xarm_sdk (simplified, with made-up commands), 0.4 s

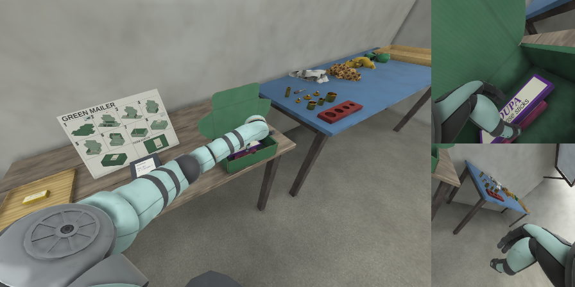R 454 -334 954, 14 -1 -99, 99 -6 14, 22, tips 13 22 104, 18 57 105, 4 57 105. L 658 242 826, 0 0 -100, -59 -81 0, 53, tips 13 -6 105, 18 -72 106, 3 -72 105. Base. Head 31 36. Camera 143 44 1358, 60 42 -68, 51 -86 -8
right.set_servo_cartesian([453.7, -334.4, 954.1, 171.9, -0.2, 86.5])
right.set_gripper_position(229)
right.move_thumb(12.8, 22.4, 104.4)
right.move_index(18.0, 56.7, 105.4)
right.move_middle(3.6, 56.7, 105.4)
left.set_servo_cartesian([657.7, 242.3, 825.9, 180.0, 0.0, -35.9])
left.set_gripper_position(562)
left.move_thumb(12.5, -6.1, 104.7)
left.move_index(17.7, -72.0, 105.7)
left.move_middle(3.1, -72.0, 105.3)
base.move(0.0, 0.0, 0.0)
head.move(31.0, 36.0)

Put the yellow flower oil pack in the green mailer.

right.set_servo_cartesian([453.6, -334.5, 954.1, 171.9, -0.1, 86.5])
right.move_thumb(12.9, 22.2, 104.4)
right.move_index(18.0, 56.1, 105.4)
right.move_middle(3.7, 56.9, 105.4)
left.set_servo_cartesian([653.8, 238.4, 872.8, 180.0, 0.0, -36.0])
left.set_gripper_position(566)
left.move_thumb(12.7, -5.8, 104.7)
left.move_index(17.7, -72.2, 105.7)
left.move_middle(3.1, -72.3, 105.4)
base.move(0.0, -0.1, 0.0)
